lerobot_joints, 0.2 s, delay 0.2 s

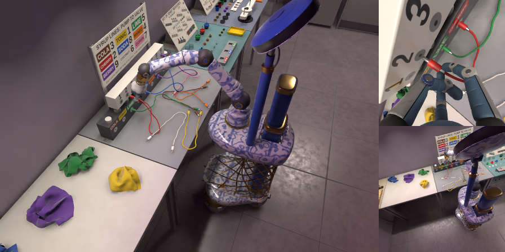R joints -3 36 29 72 -31 56 -144, 663 193 1036, 40 1 -92, -92 -2 -40, 17, tips 0 28 100, 10 3 145, -10 3 145. Torso joints 497. Base. Camera -143 1226 2169, 27 -62 -74, -92 -39 -1
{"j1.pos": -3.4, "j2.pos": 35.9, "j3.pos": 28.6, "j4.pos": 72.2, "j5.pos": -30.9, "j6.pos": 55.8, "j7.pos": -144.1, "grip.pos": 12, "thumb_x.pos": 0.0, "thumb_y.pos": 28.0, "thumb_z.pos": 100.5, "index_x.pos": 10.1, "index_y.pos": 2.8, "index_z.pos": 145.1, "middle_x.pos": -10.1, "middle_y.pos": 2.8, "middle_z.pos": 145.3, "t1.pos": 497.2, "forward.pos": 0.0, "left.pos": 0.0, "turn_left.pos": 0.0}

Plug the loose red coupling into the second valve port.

{"j1.pos": -3.7, "j2.pos": 37.7, "j3.pos": 28.5, "j4.pos": 69.2, "j5.pos": -31.1, "j6.pos": 56.9, "j7.pos": -145.2, "grip.pos": 1, "thumb_x.pos": 0.0, "thumb_y.pos": 28.0, "thumb_z.pos": 100.4, "index_x.pos": 1.7, "index_y.pos": 1.4, "index_z.pos": 140.6, "middle_x.pos": -1.2, "middle_y.pos": 2.1, "middle_z.pos": 141.5, "t1.pos": 497.2, "forward.pos": -0.1, "left.pos": 0.0, "turn_left.pos": 0.0}
